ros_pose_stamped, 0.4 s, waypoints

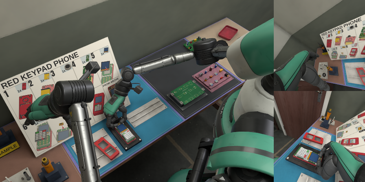R 468 -26 19, -32 19 -93, 50 86 0, 3, tips 17 33 106, 19 58 107, 7 45 64, -10 42 57, -21 41 52. L 520 224 349, 0 0 -100, -100 0 0, 96, tips 15 12 123, 21 -106 124, 4 -106 125, -13 -107 122, -28 -104 102. Base. Camera 164 511 956, 25 -60 -76, -91 -41 2
right_pose: {position: {x: 0.4676, y: -0.0256, z: 0.0188}, orientation: {x: -0.256, y: -0.948, z: -0.050, w: 0.185}}
right_gripper: {position: 0.0031}
right_thumb: {thumb_x: 0.0170, thumb_y: 0.0330, thumb_z: 0.1061}
right_index: {index_x: 0.0186, index_y: 0.0576, index_z: 0.1073}
right_middle: {middle_x: 0.0067, middle_y: 0.0446, middle_z: 0.0641}
right_ring: {ring_x: -0.0104, ring_y: 0.0418, ring_z: 0.0573}
right_little: {little_x: -0.0214, little_y: 0.0409, little_z: 0.0521}
left_pose: {position: {x: 0.5199, y: 0.2238, z: 0.3493}, orientation: {x: 0.706, y: -0.708, z: 0.002, w: 0.001}}
left_gripper: {position: 0.0960}
left_thumb: {thumb_x: 0.0151, thumb_y: 0.0120, thumb_z: 0.1231}
left_index: {index_x: 0.0211, index_y: -0.1057, index_z: 0.1242}
left_middle: {middle_x: 0.0040, middle_y: -0.1062, middle_z: 0.1253}
left_ring: {ring_x: -0.0125, ring_y: -0.1069, ring_z: 0.1216}
left_little: {little_x: -0.0281, little_y: -0.1044, little_z: 0.1022}
base: {forward: 0.0000, left: 0.0000, turn_left: 0.000}

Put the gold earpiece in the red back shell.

right_pose: {position: {x: 0.4655, y: -0.0286, z: 0.0189}, orientation: {x: -0.256, y: -0.948, z: -0.050, w: 0.185}}
right_gripper: {position: 0.0058}
right_thumb: {thumb_x: 0.0175, thumb_y: 0.0317, thumb_z: 0.1067}
right_index: {index_x: 0.0185, index_y: 0.0591, index_z: 0.1075}
right_middle: {middle_x: 0.0067, middle_y: 0.0446, middle_z: 0.0640}
right_ring: {ring_x: -0.0097, ring_y: 0.0412, ring_z: 0.0575}
right_little: {little_x: -0.0210, little_y: 0.0409, little_z: 0.0520}
left_pose: {position: {x: 0.5199, y: 0.2237, z: 0.3494}, orientation: {x: 0.706, y: -0.708, z: 0.002, w: 0.001}}
base: {forward: 0.0001, left: 0.0002, turn_left: 0.000}
